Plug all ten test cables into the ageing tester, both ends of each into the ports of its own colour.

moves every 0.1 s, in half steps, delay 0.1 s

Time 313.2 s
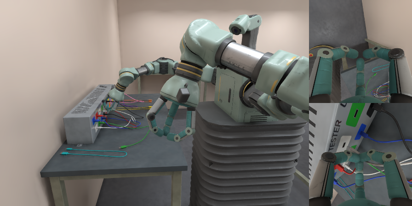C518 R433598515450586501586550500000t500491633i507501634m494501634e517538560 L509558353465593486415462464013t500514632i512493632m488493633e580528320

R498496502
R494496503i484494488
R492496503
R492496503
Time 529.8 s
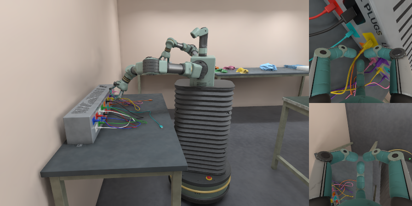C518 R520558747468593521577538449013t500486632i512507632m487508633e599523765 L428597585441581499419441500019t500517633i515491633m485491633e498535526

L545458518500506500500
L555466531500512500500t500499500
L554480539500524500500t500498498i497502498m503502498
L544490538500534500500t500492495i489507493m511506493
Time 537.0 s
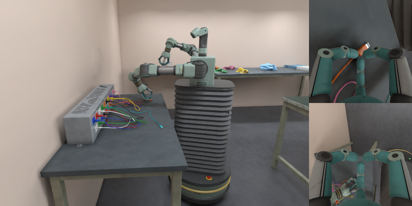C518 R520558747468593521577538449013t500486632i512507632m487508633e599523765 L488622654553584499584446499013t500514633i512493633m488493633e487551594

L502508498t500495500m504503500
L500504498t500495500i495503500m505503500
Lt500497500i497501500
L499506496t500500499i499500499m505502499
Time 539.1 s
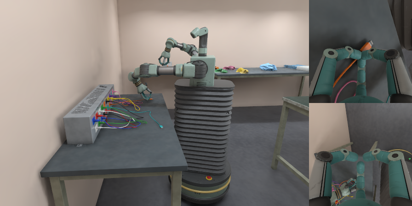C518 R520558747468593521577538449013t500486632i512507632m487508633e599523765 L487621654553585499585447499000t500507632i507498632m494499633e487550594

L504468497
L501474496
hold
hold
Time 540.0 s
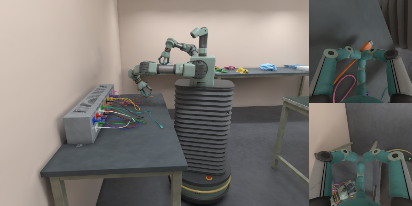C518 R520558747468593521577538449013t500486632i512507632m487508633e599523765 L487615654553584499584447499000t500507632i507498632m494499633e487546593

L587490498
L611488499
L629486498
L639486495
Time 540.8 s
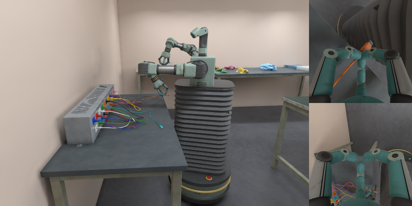C518 R520558748468593521577538449013t500486632i512507632m487508633e599523765 L525612651553585499585447499000t500507632i507498632m494499633e485547584

L554488412500470498500
L525488406499460496500
L503490405499452496500
L489490407501450496500
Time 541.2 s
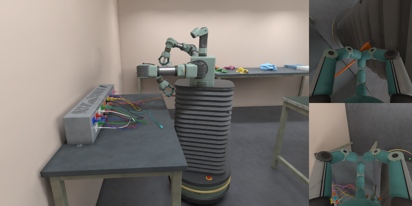C518 R520558747468593521577538449013t500486632i512507632m487508633e599523765 L534610635553584511582446517000t500507632i507498632m494499633e485549561

L481492408502452498500
L477492408502452498500
L473492409500452498500
L471490409500452498500
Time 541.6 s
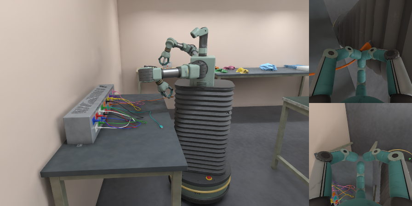C518 R520558747468593521577538449013t500486632i512507632m487508633e599523765 L530609620548583527573444540000t500507632i507498632m494499633e492550535

L469490409500452498500
L467490410502452498500
L468490412502452498500
L468490414502452498500
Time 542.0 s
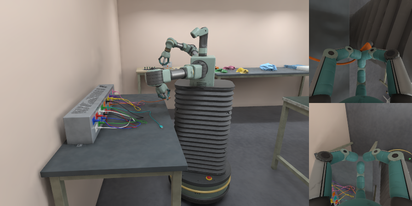C518 R520558747468593521577538449013t500486632i512507632m487508633e599523765 L524607605540582541558443558000t500507632i507499632m494499633e507550512

L466488414500452500500
L466488416500452500500
L464486418502452500500
L467484420502452500500
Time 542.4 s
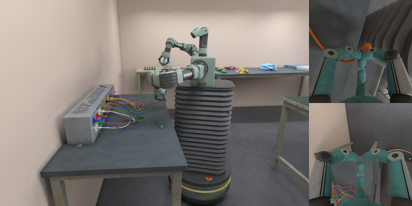C518 R520558747468593521577538449013t500486632i512507632m487508633e599523765 L517605591527582551539442572000t500507632i507499632m494499633e526550496

L467482420502452500500
L469482425502454500500
L479486448500468500500e565508471
L489492475500482500500e529510488
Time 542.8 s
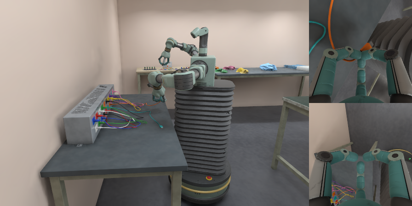C518 R520558747468592521577538449013t500486632i512507632m487508633e599523765 L511603579512581557518441579000t500507632i507499632m494499633e543550487

L497496494e504508499
hold
hold
hold
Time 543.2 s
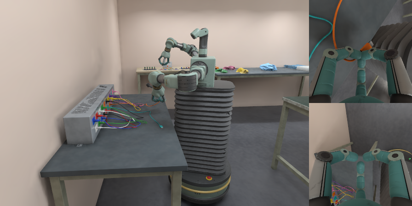C518 R520558747468593521577538449013t500486632i512507632m487508633e599524765 L510603578511581557516441579000t500507632i507499632m494499633e544551486

hold
hold
L502500502
hold
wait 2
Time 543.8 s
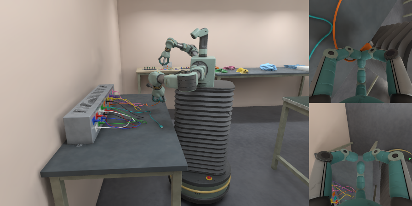C518 R520558747468593521577538449013t500486632i512507632m487508633e599524765 L510603578511581557516441579000t500507632i507499632m494499633e544551486

L501496482500486500500
L501494462500470500500
L499490436502458500500e597506474
Re498502500 L499490417502454502500e613512472
L496488402502454502500e622516479
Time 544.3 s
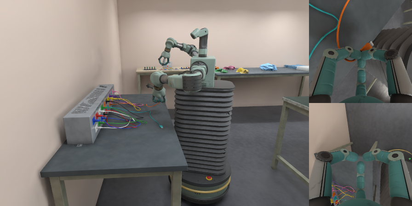C518 R520558747468593521577538449013t500486632i512507632m487508633e599524765 L510602573503581559505441581000t500507632i507499632m494499633e552551484

L495488394500454502500e625518485
L497488389500454500500e620512491
L497488389500454500500e611510499
L491484392500454500500e591504503
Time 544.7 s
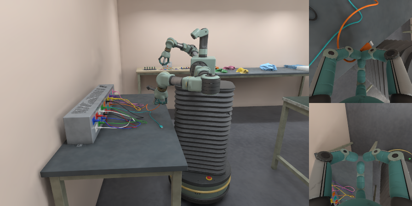C518 R520558747468592521577538449013t500486632i512507632m487508633e599524765 L508600553484580558481440578000t500507632i507499632m494499633e578554480

L482480398500454502500e572506506
L462474412500454502500e537500503
L442468431500454502500
L422464462500454502500
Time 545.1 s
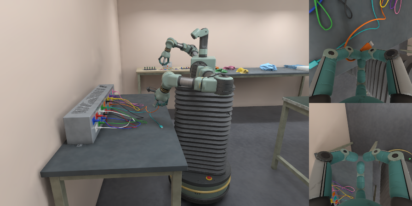C518 R520558747468592521577538449013t500486632i512507632m487508633e599524765 L505598538471580553463440571000t500507632i507499632m494499633e587554481

L410462492498454502500
L404462521498454502500
L407464539498454502500
L408468549500454502500
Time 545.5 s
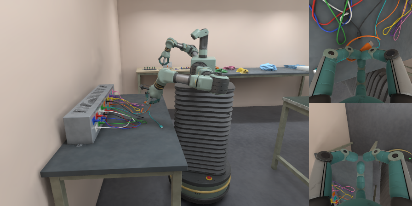C518 R520558747468593521577538449013t500486632i512507632m487508633e599524765 L488591535456580541444440557000t500507632i507499632m494499633e575552480

L408472551500454502500
L404476550500454502500
L402482548500454502500
L399494544500452502500e370488536
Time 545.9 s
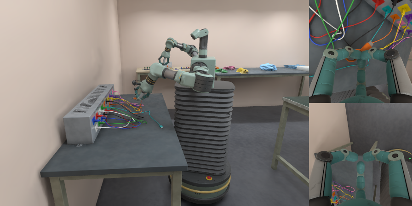C518 R520558747468592521577538449013t500486632i512507632m487508633e599524765 L473587542447580529433440543000t500507632i507499632m494499633e559550482

Re498496500 L398504538500452502500e375484544
L401518528498452502500
L403530517499454504500
L411540510498454502500
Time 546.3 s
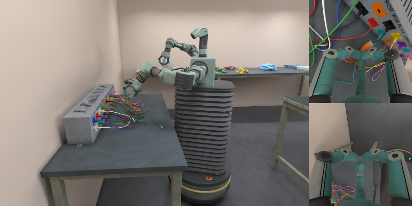C518 R520558747468592521577538449013t500486632i512507632m487508633e599524765 L455588548441579513424439522000t500507632i507499632m494499633e538548489

L418542505498456502500
L426538502498468502500
L436530501500480502500
L447518497
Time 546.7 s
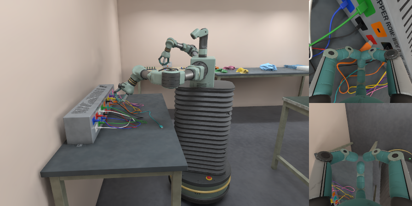C518 R520558747468593521577538449013t500486632i512507632m487508633e599524765 L440595549439579497421439503000t500507632i507499632m494499633e523549498

L461508497
hold
L492498499
hold
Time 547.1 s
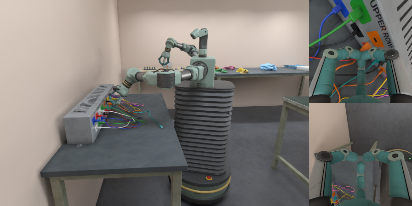C518 R520558747468592521577538449013t500486632i512507632m487508633e599524765 L432598549439579495421438500000t500507632i507499632m494499633e518550501

hold
hold
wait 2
L500496502494500499500
L496496503486500500500
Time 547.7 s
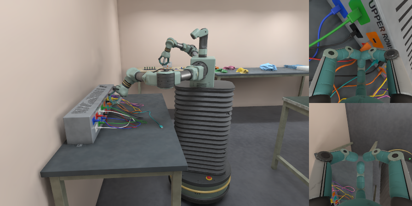C518 R520558747468593521577538449013t500486632i512507632m487508633e599524765 L432598549438579495421438500000t500507632i507499632m494499633e518550502

L495494505482500499500
L493494505480500499500
L493494505482500499500
L495496505482500500500
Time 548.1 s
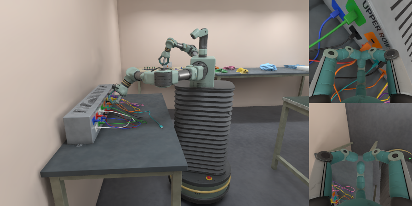C518 R520558747468593521577538449013t500486632i512507632m487508633e599524765 L430598550439578487421439507000t500507632i507499632m494499633e514549504

L494498503488500500500
L496502503
L496506503
L496506503
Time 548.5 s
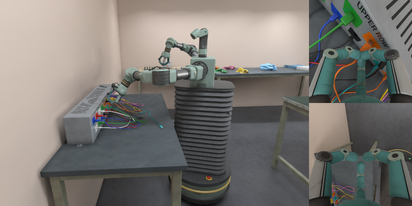C518 R520558747468593521577538449013t500486632i512507632m487508633e599524765 L429598550439577482421440511000t500507632i507499632m494499633e511548507

L494504503
L494500501
L494496499
L495494495
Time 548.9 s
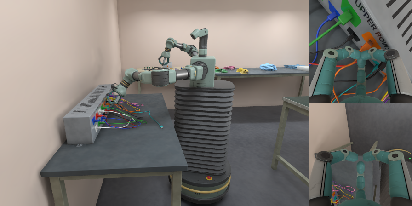C518 R520558747468592521577538449013t500486632i512507632m487508633e599524765 L428599551439577482421440511000t500507632i507499632m494499633e510549508

L493492493
L493492493
L491494495
L490496497
